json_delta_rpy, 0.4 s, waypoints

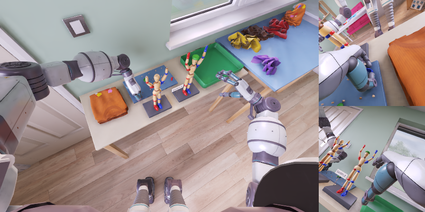R 591 -353 894, 56 66 -50, 33 38 87, 119, tips 21 -14 152, 30 130 154, 6 130 154. L 611 168 731, 0 -1 -100, 75 66 -1, 11, tips 24 -36 133, 26 -81 135, 8 -54 93. Base. Camera 120 1 1509, 47 0 -88, 1 -100 0

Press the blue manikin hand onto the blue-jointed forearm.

{"right": {"position": {"x": -0.1, "y": 0.0, "z": -0.1}, "thumb": {"thumb_x": 0.0, "thumb_y": 0.1, "thumb_z": 0.0}, "index": {"index_x": 0.1, "index_y": -0.1, "index_z": 0.0}, "middle": {"middle_x": -0.1, "middle_y": -0.1, "middle_z": 0.0}}, "left": {"position": {"x": 0.1, "y": -0.1, "z": -0.1}, "rotation": {"roll": 0.0, "pitch": -0.1, "yaw": 0.0}, "grip": 0.04, "thumb": {"thumb_x": 0.0, "thumb_y": -4.0, "thumb_z": 0.0}, "index": {"index_x": 0.1, "index_y": 5.3, "index_z": 0.5}, "middle": {"middle_x": 0.0, "middle_y": 0.0, "middle_z": -0.1}}, "base": {"forward": 0.0, "left": -0.1, "turn_left": 0.0}}
